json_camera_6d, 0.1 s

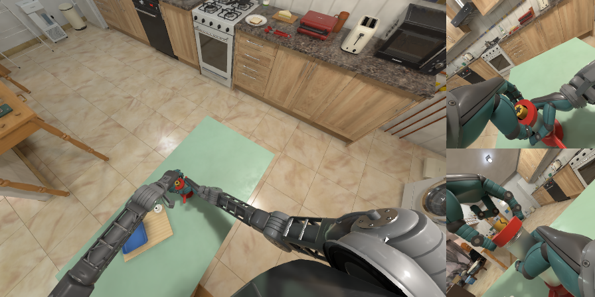R -260 225 804, -92 39 3, -34 -84 42, 0, tips 16 41 121, 21 60 122, 5 49 122, -12 57 118. L -228 175 741, -1 45 89, -25 86 -44, 51, tips 16 -14 124, 25 -81 126, 7 -80 125, -10 -42 56. Base. Camera 1740, 0 -44 -90
{"right": {"position": [-0.260, 0.225, 0.804], "rotation": [-0.189, -0.380, -0.905, -0.338, -0.841, 0.423], "gripper": 0.000, "thumb": [0.016, 0.041, 0.121], "index": [0.021, 0.060, 0.122], "middle": [0.005, 0.049, 0.122], "ring": [-0.012, 0.057, 0.118]}, "left": {"position": [-0.228, 0.175, 0.741], "rotation": [0.969, 0.224, -0.106, -0.248, 0.865, -0.436], "gripper": 0.051, "thumb": [0.016, -0.014, 0.124], "index": [0.025, -0.081, 0.126], "middle": [0.007, -0.080, 0.125], "ring": [-0.010, -0.042, 0.056]}, "base": [0.000, 0.000, 0.000]}

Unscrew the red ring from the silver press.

{"right": {"position": [-0.258, 0.225, 0.804], "rotation": [-0.192, -0.377, -0.906, -0.333, -0.844, 0.421], "gripper": 0.000, "thumb": [0.017, 0.063, 0.111], "index": [0.021, 0.052, 0.120], "middle": [0.005, 0.044, 0.120], "ring": [-0.012, 0.055, 0.118]}, "left": {"position": [-0.228, 0.177, 0.741], "rotation": [0.984, -0.152, 0.090, 0.176, 0.879, -0.444], "gripper": 0.036, "thumb": [0.018, -0.054, 0.112], "index": [0.022, -0.059, 0.122], "middle": [0.006, -0.059, 0.119], "ring": [-0.010, -0.042, 0.057]}, "base": [0.000, 0.000, 0.000]}
